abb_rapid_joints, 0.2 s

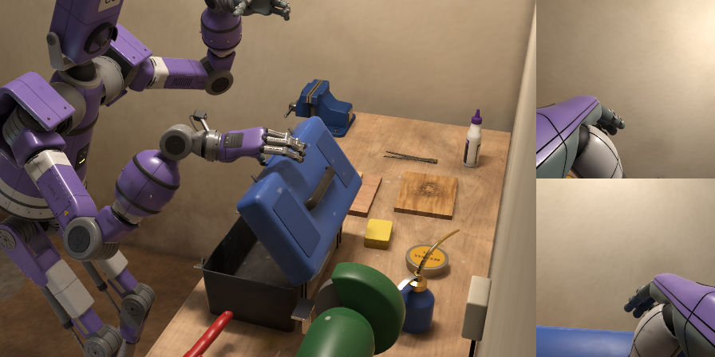R joints 73 28 -18 109 -154 59 -131, 657 -133 315, 63 50 -59, 75 -22 62, 84, tips 14 -1 125, 21 97 126, 4 97 125, -12 98 122. L joints 78 52 6 123 73 -68 98, 476 212 509, 39 -92 -5, -92 -38 -11, 96, tips 15 12 123, 21 -106 124, 4 -106 125, -13 -107 122. Torso joints 435. Camera 1086 -1348 1008, -31 81 -50, 94 35 -2
T_ROB_R: MoveAbsJ [72.9,27.6,-18.3,108.8,-153.5,59.0,-130.6], vmax, fine, tool0;
T_ROB_R: g_MoveTo 83.5;
T_ROB_R: Set_thumb [13.8,-1.2,124.6];
T_ROB_R: Set_index [21.0,97.2,125.6];
T_ROB_R: Set_middle [4.0,97.4,125.3];
T_ROB_R: Set_ring [-12.5,97.7,121.7];
T_ROB_L: MoveAbsJ [78.2,51.6,6.2,123.0,73.4,-68.4,97.7], vmax, fine, tool0;
T_ROB_L: g_MoveTo 96.0;
T_ROB_L: Set_thumb [15.0,12.0,123.1];
T_ROB_L: Set_index [21.1,-105.6,124.2];
T_ROB_L: Set_middle [4.0,-106.2,125.3];
T_ROB_L: Set_ring [-12.6,-106.9,121.5];
Set_torso [434.9];

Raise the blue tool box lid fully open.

T_ROB_R: MoveAbsJ [80.7,23.7,-20.5,99.1,-155.9,65.6,-127.3], vmax, fine, tool0;
T_ROB_R: g_MoveTo 82.4;
T_ROB_R: Set_thumb [13.7,0.1,124.7];
T_ROB_R: Set_index [21.0,97.4,125.6];
T_ROB_R: Set_middle [4.0,97.3,125.3];
T_ROB_R: Set_ring [-12.5,97.6,121.7];
T_ROB_L: MoveAbsJ [78.2,51.6,6.2,122.9,73.5,-68.4,97.6], vmax, fine, tool0;
